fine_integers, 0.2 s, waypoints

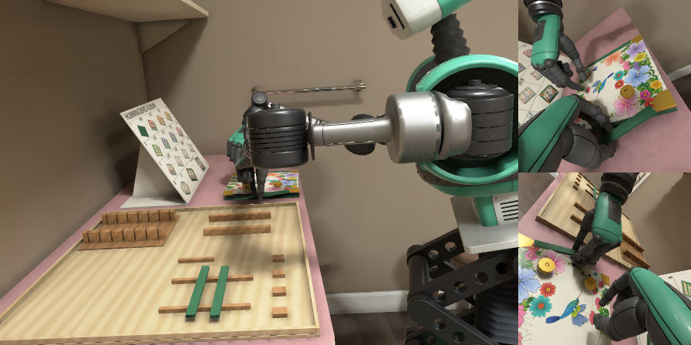R 630 -245 59, 12 9 -99, 9 99 10, 4, tips 15 33 124, 16 61 126, 7 43 74, -10 41 66, -21 39 60. L 554 -137 24, 2 -4 -100, -54 84 -5, 11, tips 15 -32 124, 24 -58 125, 6 -58 125, -10 -42 58, -21 -41 53. Base. Camera 182 928 385, 31 -91 -26, -95 -31 -7
62998,-24546,5887,1433,30228,1478,417,1508,3281,12436,1587,6089,12565,660,4306,7383,-952,4054,6611,-2125,3950,5992,55445,-13719,2408,-8725,30040,-681,1121,1484,-3199,12433,2358,-5820,12527,587,-5820,12539,-981,-4235,5802,-2135,-4065,5267,0,0,0

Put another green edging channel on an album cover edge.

62802,-26331,6212,3829,30151,1307,404,1504,3274,12437,1579,6101,12568,659,4307,7394,-953,4055,6572,-2110,3951,6001,55413,-13642,2467,-8727,30026,-726,1294,1486,-3055,12435,2358,-5973,12538,593,-5979,12548,-987,-4244,5804,-2099,-4063,5272,-3,8,2
